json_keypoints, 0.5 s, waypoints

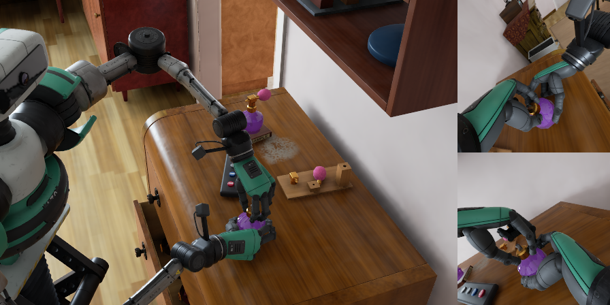R 510 202 42, 2 92 -39, 100 -1 2, 65, tips 15 6 124, 23 85 126, 7 87 126, -10 43 56, -22 42 51. L 507 204 76, 2 -2 -100, -74 67 -2, 23, tips 15 -27 125, 24 -63 126, 6 -66 126, -10 -41 66, -21 -39 60. Base. Camera 649 -733 1020, -16 76 -63, 98 21 0
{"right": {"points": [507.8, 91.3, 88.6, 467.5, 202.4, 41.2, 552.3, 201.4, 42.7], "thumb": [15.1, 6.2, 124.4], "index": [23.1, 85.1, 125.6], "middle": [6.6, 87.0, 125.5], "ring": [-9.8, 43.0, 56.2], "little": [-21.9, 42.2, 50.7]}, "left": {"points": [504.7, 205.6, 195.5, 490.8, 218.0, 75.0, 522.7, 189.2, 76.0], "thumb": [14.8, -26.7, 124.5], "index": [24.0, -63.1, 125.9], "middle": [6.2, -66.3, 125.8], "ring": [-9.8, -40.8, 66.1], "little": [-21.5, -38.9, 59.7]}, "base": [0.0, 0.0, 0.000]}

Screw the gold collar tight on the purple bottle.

{"right": {"points": [507.6, 91.3, 88.7, 474.8, 202.3, 41.4, 544.8, 201.4, 42.8], "thumb": [17.4, 41.0, 119.2], "index": [22.6, 69.2, 124.6], "middle": [6.6, 72.2, 123.1], "ring": [-10.0, 42.8, 56.1], "little": [-21.6, 42.2, 50.5]}, "left": {"points": [505.1, 205.4, 195.8, 502.1, 214.7, 75.7, 512.7, 194.0, 76.0], "thumb": [16.8, -50.8, 116.5], "index": [22.1, -50.1, 121.7], "middle": [6.2, -54.0, 121.3], "ring": [-9.8, -40.8, 63.6], "little": [-21.0, -38.9, 57.2]}, "base": [0.1, -0.2, 0.000]}
